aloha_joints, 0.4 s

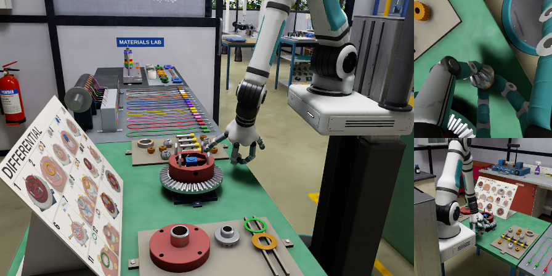R joints -30 25 136 -38 31 -35, 378 92 47, 6 -34 -94, -15 93 -34, 23, tips 0 -18 147, 100 -33 139, 12 17 146, -11 16 147, -101 -33 139. Torso joints 693. Base. Camera 565 1079 513, -8 -92 -37, -100 8 2
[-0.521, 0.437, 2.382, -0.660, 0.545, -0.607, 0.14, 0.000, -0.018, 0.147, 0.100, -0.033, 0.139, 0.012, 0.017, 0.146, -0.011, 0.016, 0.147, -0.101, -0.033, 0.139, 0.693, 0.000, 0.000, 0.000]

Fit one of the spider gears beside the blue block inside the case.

[-0.502, 0.326, 2.240, -0.368, 0.691, -0.926, 0.05, 0.000, -0.014, 0.145, 0.098, -0.032, 0.140, 0.010, 0.014, 0.145, -0.008, 0.012, 0.145, -0.097, -0.032, 0.140, 0.693, 0.000, 0.000, 0.000]
